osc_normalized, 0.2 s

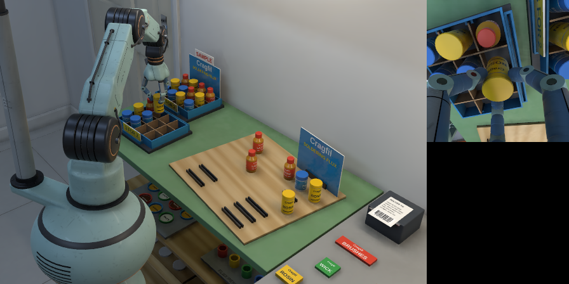R 604 222 117, 1 1 -100, 43 -90 0, 32, tips 0 -24 146, 20 12 146, -22 12 146. Base. Camera -823 -794 1064, 73 40 -55, 48 -88 0

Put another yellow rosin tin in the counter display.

[-0.001, 0.003, -0.080, 0.003, -0.006, 0.000, 0.75, 0.000, 0.000, 0.000, 0.000, 0.000, 0.000, 0.000, 0.000, 0.000, 0.000, 0.000, 0.000]
